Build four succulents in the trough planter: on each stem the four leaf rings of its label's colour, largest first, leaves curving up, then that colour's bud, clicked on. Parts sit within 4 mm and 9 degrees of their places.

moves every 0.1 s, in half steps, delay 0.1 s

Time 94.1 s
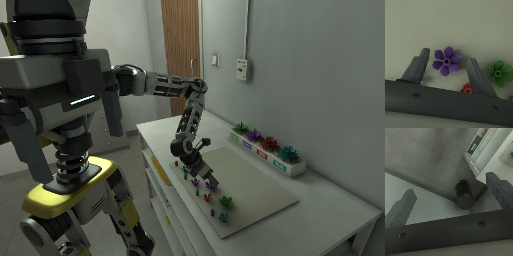C524 R462535312500600500539500592110e401492276 L514631417549584525546500411059e502552466

L500522500
L500532500
L500532500
L501524498
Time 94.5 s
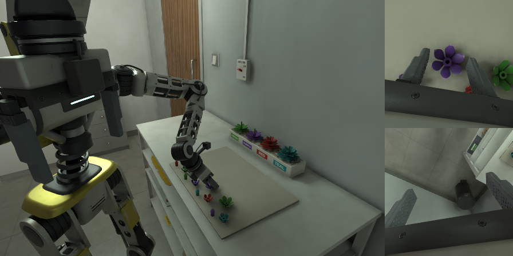C524 R462535312500600500539500592110e401492276 L515636418549584525546500411059e502554465

L500516500
L500506500
hold
L500500500500500500487
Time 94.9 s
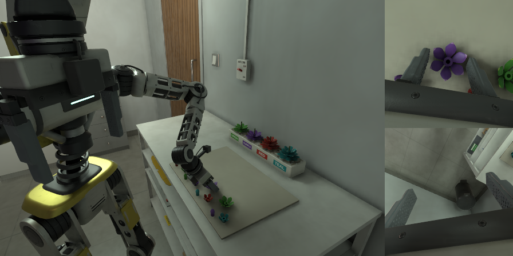C524 R462535312500600500539500592110e401492276 L514639417548584525546500411059e501556464

hold
hold
hold
L501498502
L509490513500498500495
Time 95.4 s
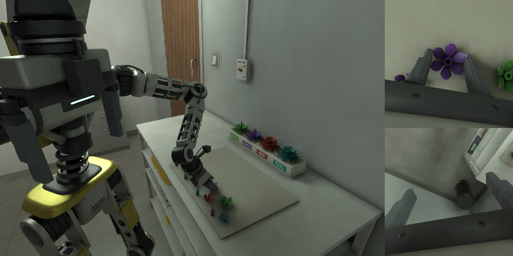C524 R462535312500600500539500592110e401492276 L514639417548584525546500411049e501556464

L522480527500496500500
L541474549500494500500e489466547
L556470569500492500500e481458561
L563470580500492500500e476454566
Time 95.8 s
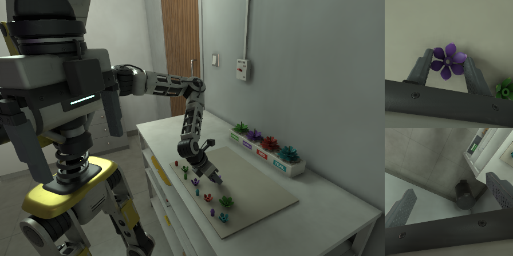C524 R462534312500600500539500592110e400491276 L522633427547584527550500413049e499550474

L565470582500490500500
L565470582500490500500
L566470583500490500500
L565470582500490500500
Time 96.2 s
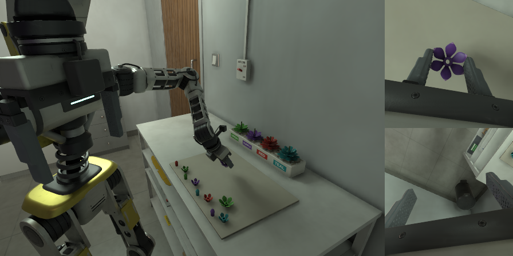C524 R462535312500600500539500592110e400492276 L536627445545584530556500417049e492543486

L565470580500490500500
L565470580501492498500
L566468583501492498500e482484520
L565470582500490500500e488484513
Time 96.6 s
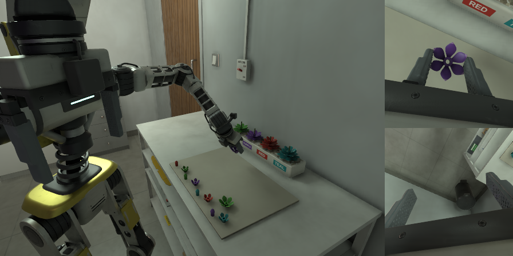C524 R462534312500600500539500592110e400492276 L548622460544584533560500420049e488540492

L565470582500490500500e494490507
L565470580500490500500e497492503
L565470582500490500500e502490499
L565468580501492498500
